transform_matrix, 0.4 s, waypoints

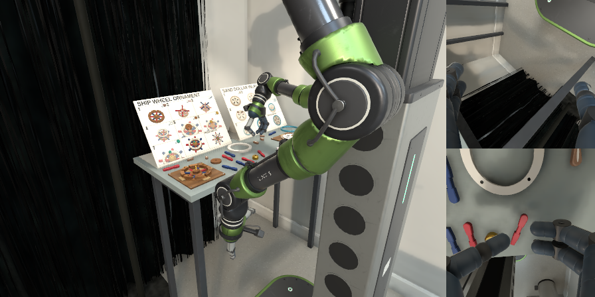R 437 -233 884, 1 0 -100, -2 -100 0, 21, tips 0 -20 129, 12 19 131, -12 19 131. L 177 138 708, 34 -60 -72, -17 71 -68, 126, tips 0 75 145, 12 -74 147, -12 -74 147. Base. Camera -269 586 1225, 71 -62 -35, -67 -74 -4
right matrix: 1.000 -0.016 0.007 0.437 -0.016 -1.000 0.000 -0.233 0.007 0.000 -1.000 0.884; gripper: 0.021; thumb: 0.000 -0.020 0.129; index: 0.012 0.019 0.131; middle: -0.012 0.019 0.131
left matrix: -0.924 -0.174 0.341 0.177 -0.357 0.713 -0.603 0.138 -0.139 -0.679 -0.721 0.708; gripper: 0.126; thumb: 0.000 0.075 0.145; index: 0.012 -0.074 0.147; middle: -0.012 -0.074 0.147
base: 0.000 0.000 0.000

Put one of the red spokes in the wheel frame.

right matrix: 1.000 -0.024 0.006 0.428 -0.024 -1.000 0.000 -0.236 0.006 0.000 -1.000 0.796; gripper: 0.022; index: 0.012 0.018 0.130; middle: -0.012 0.018 0.130
